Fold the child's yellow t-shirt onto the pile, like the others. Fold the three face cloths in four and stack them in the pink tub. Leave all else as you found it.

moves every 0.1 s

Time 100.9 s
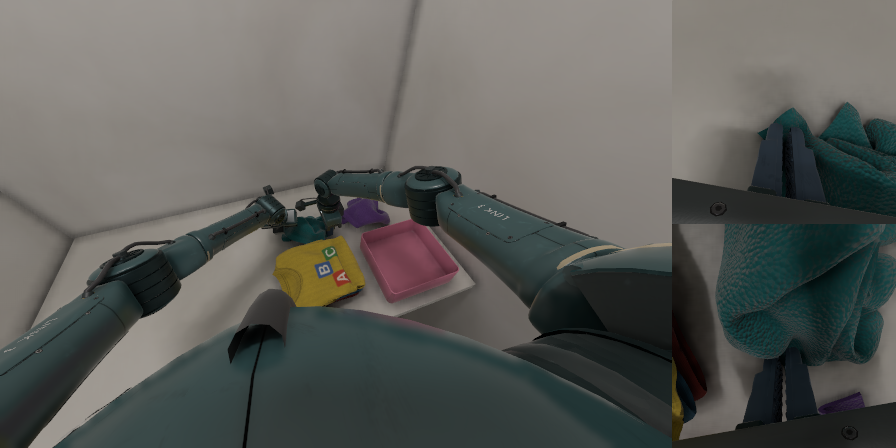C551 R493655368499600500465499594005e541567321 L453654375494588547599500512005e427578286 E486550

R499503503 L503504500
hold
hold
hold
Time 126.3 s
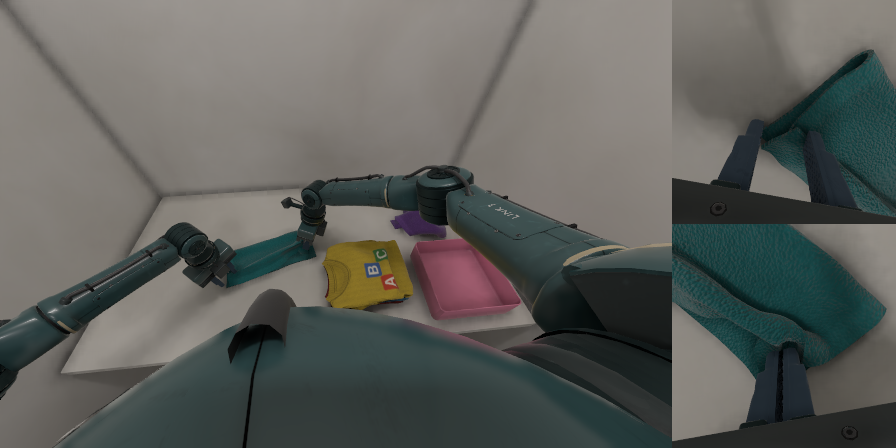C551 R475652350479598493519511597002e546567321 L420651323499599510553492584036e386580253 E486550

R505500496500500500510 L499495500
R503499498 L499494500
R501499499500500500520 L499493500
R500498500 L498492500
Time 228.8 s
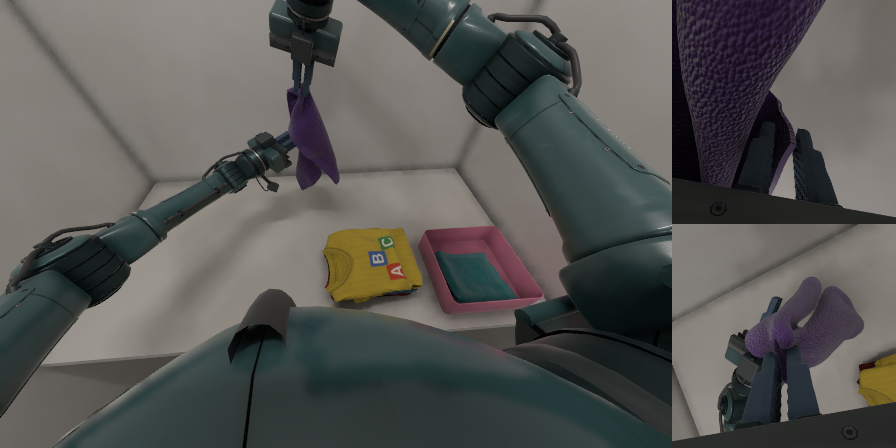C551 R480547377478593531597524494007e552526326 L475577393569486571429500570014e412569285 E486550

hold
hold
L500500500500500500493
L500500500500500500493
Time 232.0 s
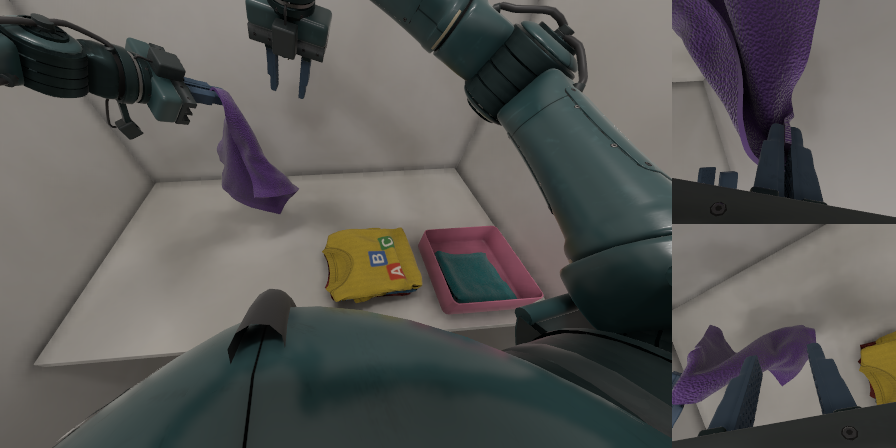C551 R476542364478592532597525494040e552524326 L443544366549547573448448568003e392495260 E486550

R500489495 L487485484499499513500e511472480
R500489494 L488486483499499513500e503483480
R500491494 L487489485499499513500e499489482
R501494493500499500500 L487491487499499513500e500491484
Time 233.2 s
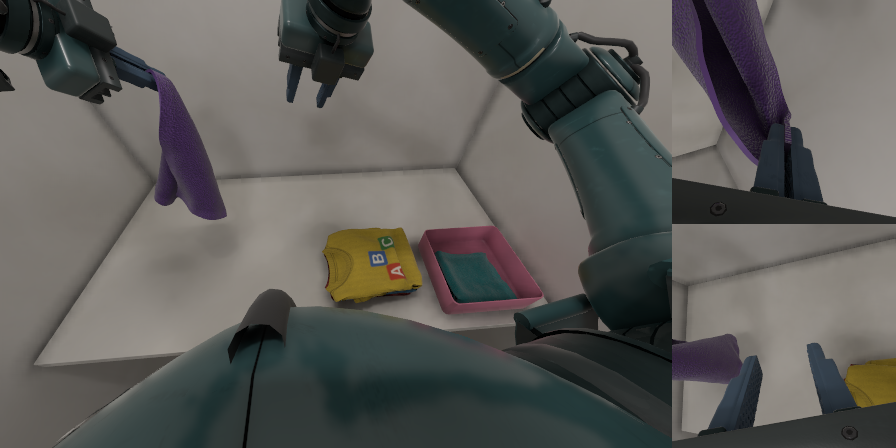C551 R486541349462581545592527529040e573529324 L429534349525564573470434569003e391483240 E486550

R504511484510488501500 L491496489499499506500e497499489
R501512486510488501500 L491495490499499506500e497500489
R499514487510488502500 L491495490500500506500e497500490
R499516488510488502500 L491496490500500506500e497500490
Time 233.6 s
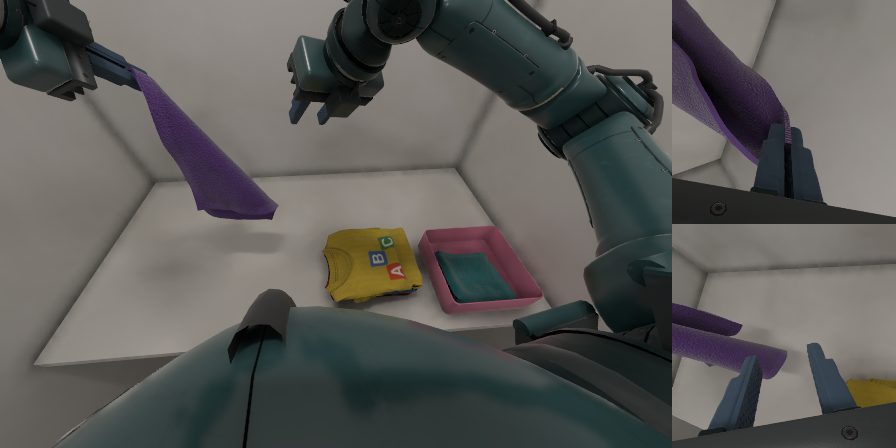C551 R486546343451572549584523549040e581535322 L426532344519566572475432569003e390483235 E486550

R498519487510488502500 L492497490500500506500e497500491
R498521487510489502500 L492497491499499506500e498501492
R498523487510488502500 L492497492499499506500e498501493
R497525488510488502500 L493496492500500506500e497501493
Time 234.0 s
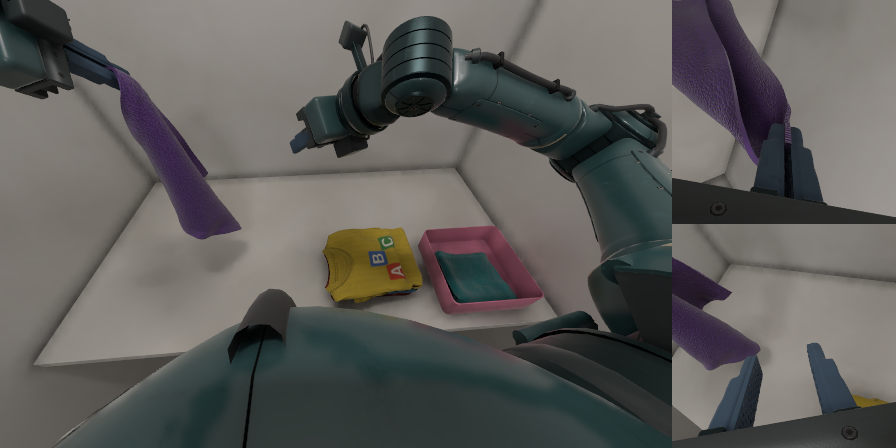C551 R486556337441563550573517566040e589543318 L422530340512568572480431569003e389483231 E486550

R496528489510488502500 L493497492500500506500e497501494
R495530489510489502500 L493498493499500506500e497502495
R495532490510489502500 L494499494499500506500e498503496
R494533490511488502500 L494499494500500506500e498502496
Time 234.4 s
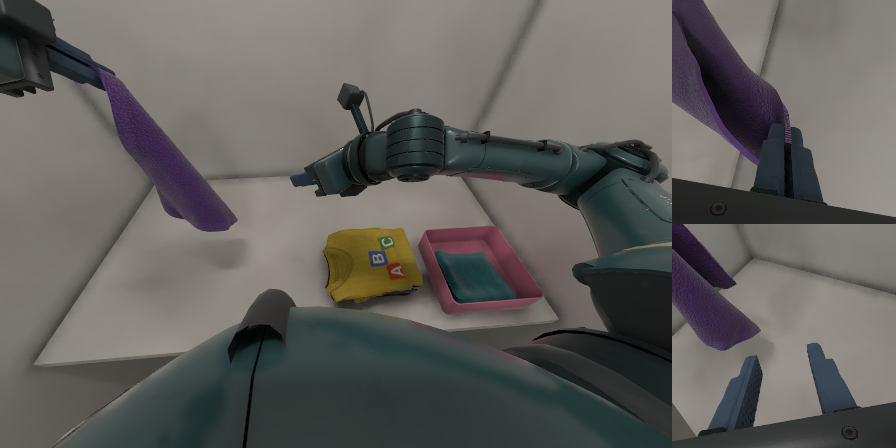C551 R483568332430554547560508579040e595552314 L419530337506570571486430570003e387484229 E486550

R493534490511488502500 L494499494500499506500e497502496
R492533490510489502500 L494499495500499506500e498502498
R495522494506493501500 L497500497499500504500
L499500499
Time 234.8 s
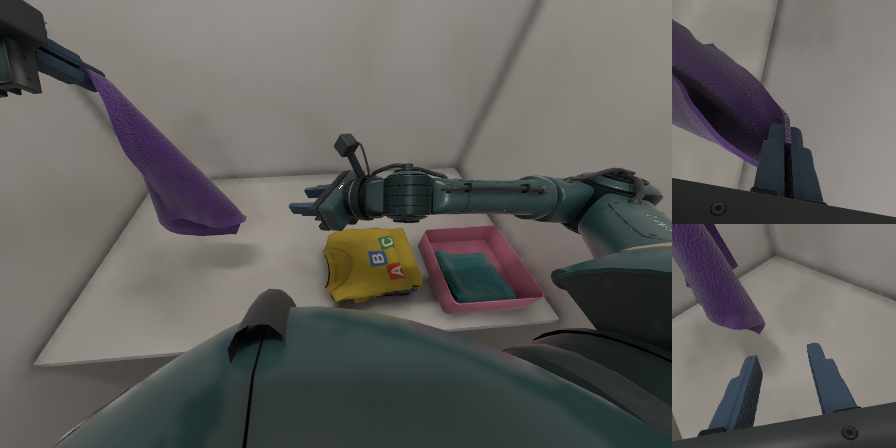C551 R481579329423547544549500587040e598560309 L418529335501571571490430570003e387485228 E486550

R500501500
hold
R500500500
hold
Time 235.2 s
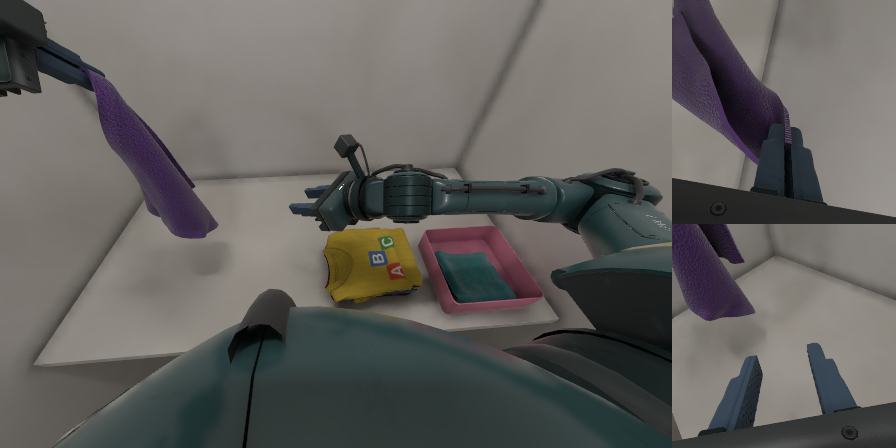C551 R481579329423547544549500587040e598560309 L418529335501571571490430570003e387485228 E486550

hold
hold
R501500501
hold
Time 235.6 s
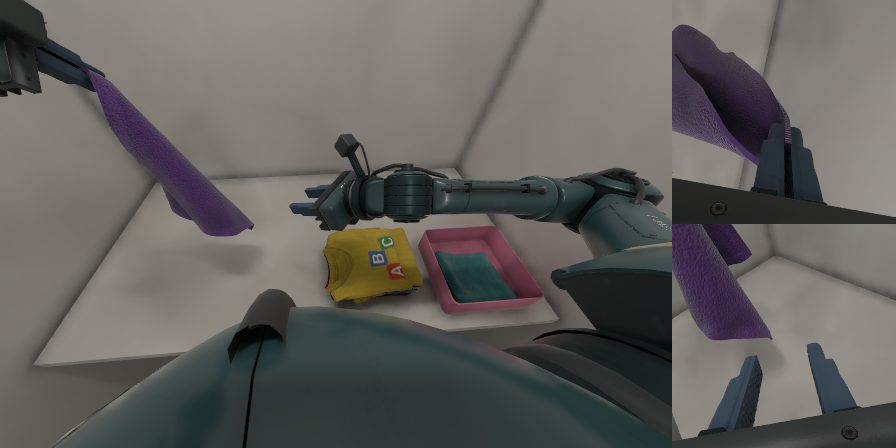C551 R481579329423547544549500587040e598560309 L418529335501571571490430570003e387485228 E486550

hold
hold
hold
hold
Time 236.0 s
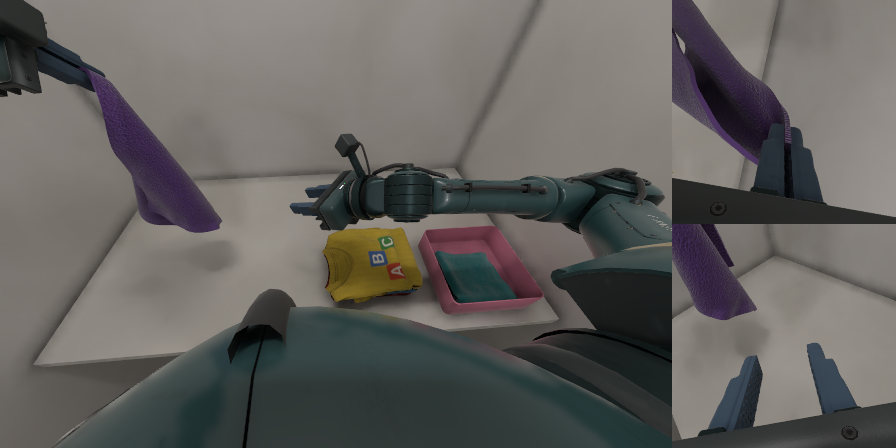C551 R481579329423547544549500587040e598560309 L418529335501571571490430570003e387485228 E486550

hold
hold
hold
hold
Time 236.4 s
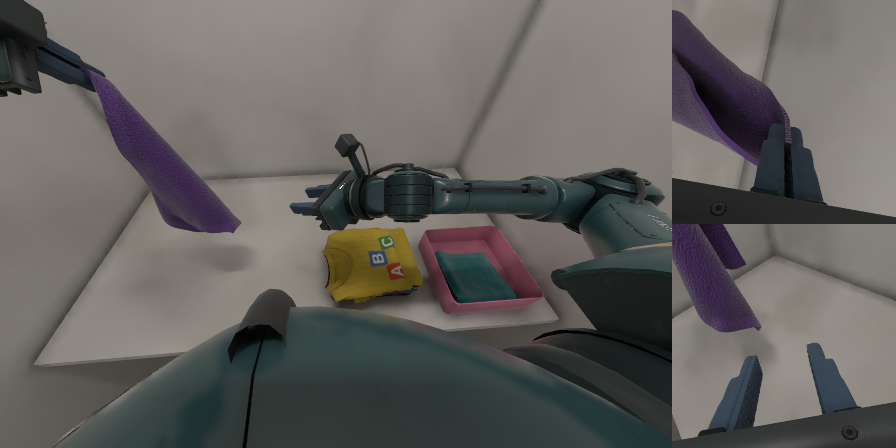C551 R481579329423547544549500587040e598560309 L418529335501571571490430570003e387485228 E486550

hold
hold
hold
hold
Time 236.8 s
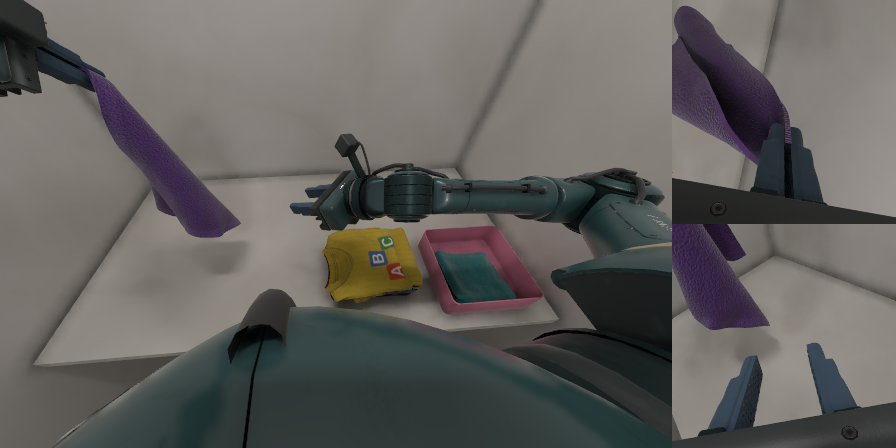C551 R481579329423547544549500587040e598560309 L418529335501571571490430570003e387485228 E486550

hold
hold
hold
hold
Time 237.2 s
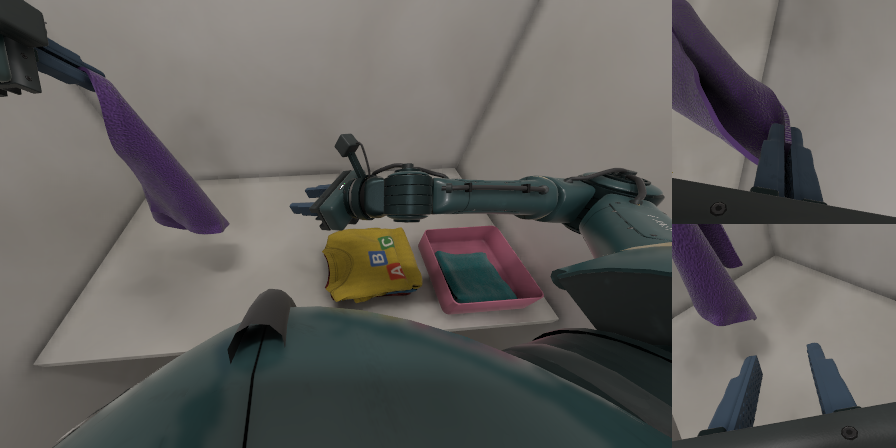C551 R481579329423547544549500587040e598560309 L418529335501571571490430570003e387485228 E486550

hold
hold
hold
hold
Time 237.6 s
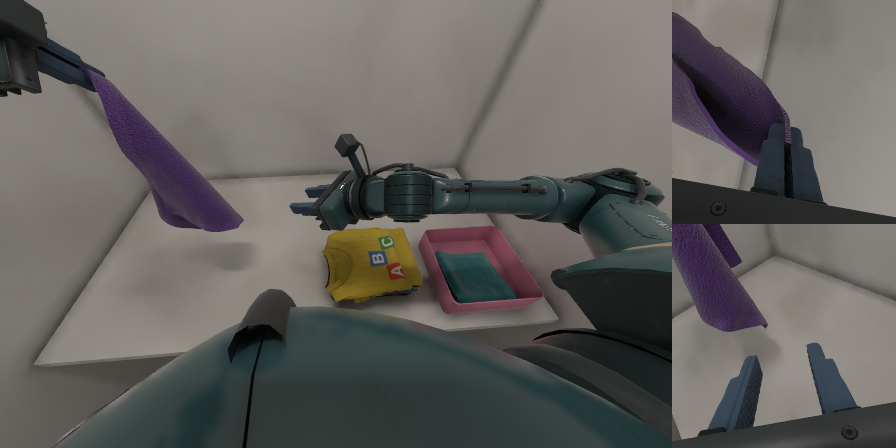C551 R481579329423547544549500587040e598560309 L418529335501571571490430570003e387485228 E486550

hold
hold
hold
hold
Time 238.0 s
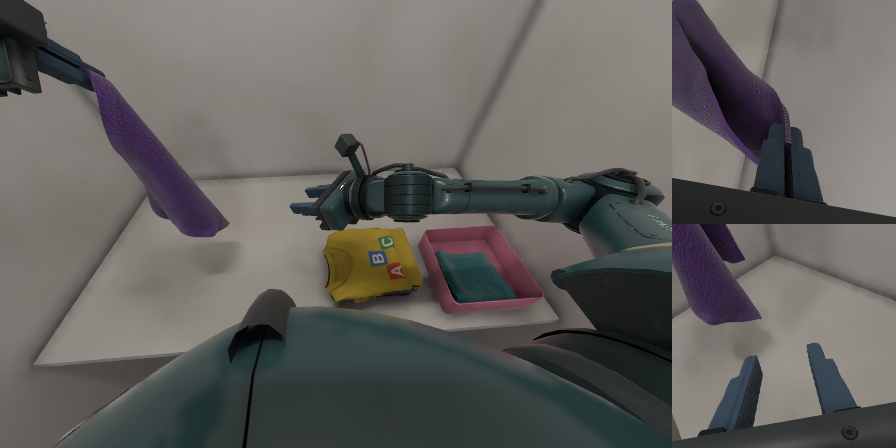C551 R481579329423547544549500587040e598560309 L418529335501571571490430570003e387485228 E486550

hold
hold
hold
hold
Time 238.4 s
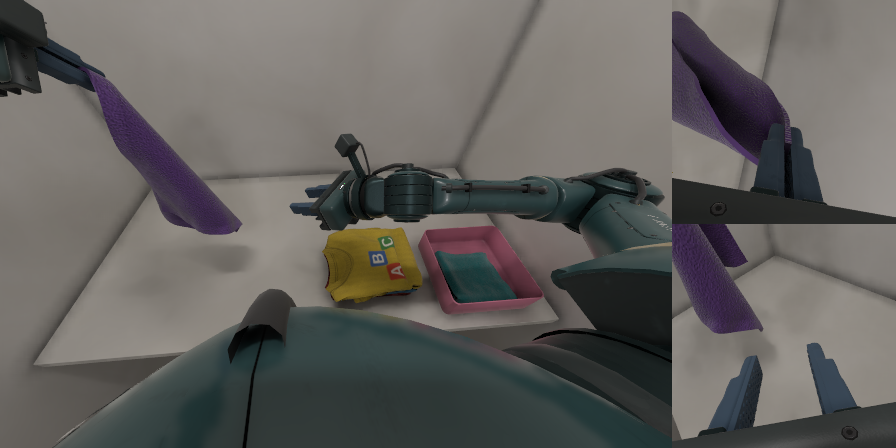C551 R481579329423547544549500587040e598560309 L418529335501571571490430570003e387485228 E486550

hold
hold
hold
hold
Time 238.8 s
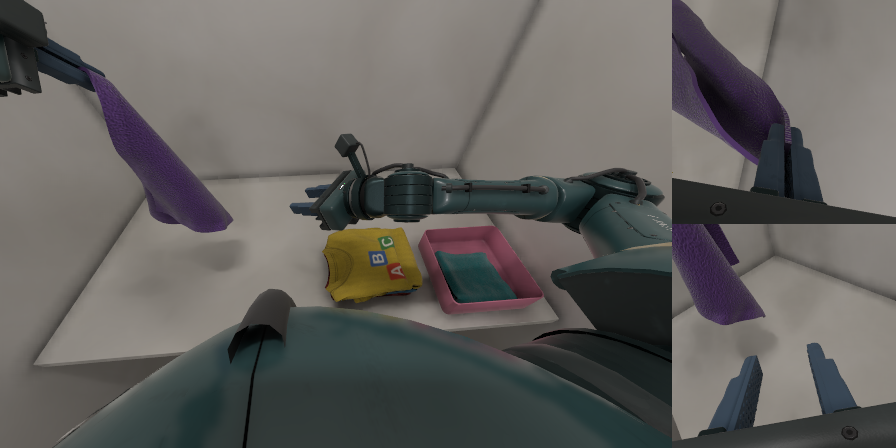C551 R481579329423547544549500587040e598560309 L418529335501571571490430570003e387485228 E486550

hold
hold
hold
hold
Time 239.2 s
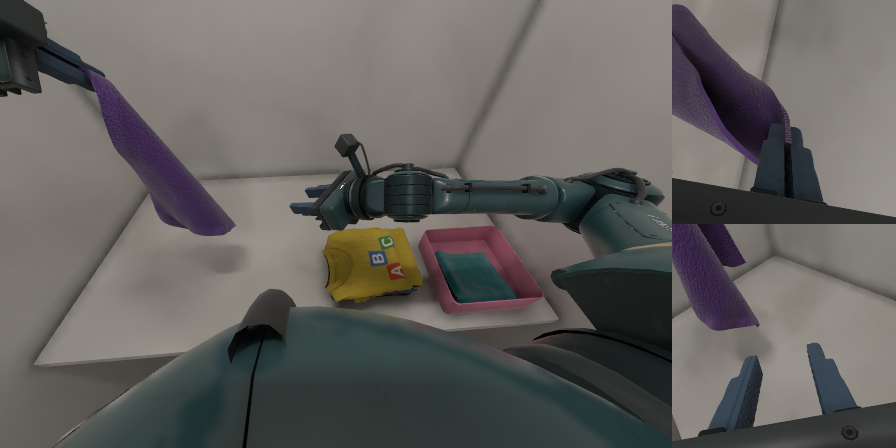C551 R481579329423547544549500587040e598560309 L418529335501571571490430570003e387485228 E486550

hold
hold
hold
hold
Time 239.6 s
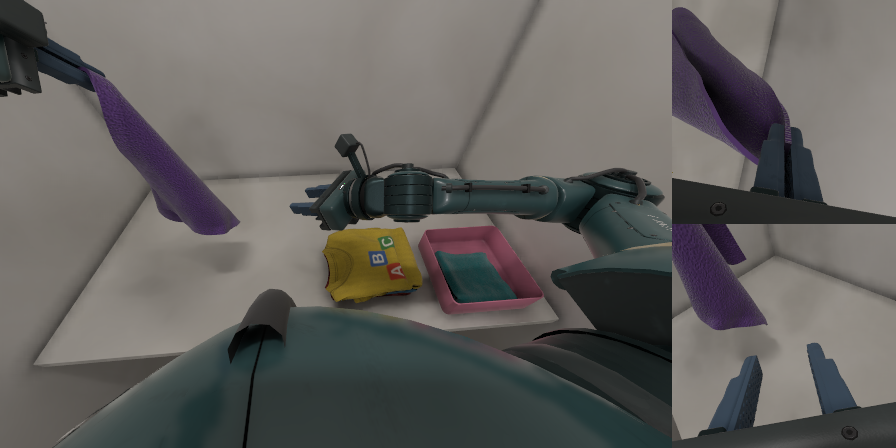C551 R481579329423547544549500587040e598560309 L418529335501571571490430570003e387485228 E486550

hold
hold
hold
hold
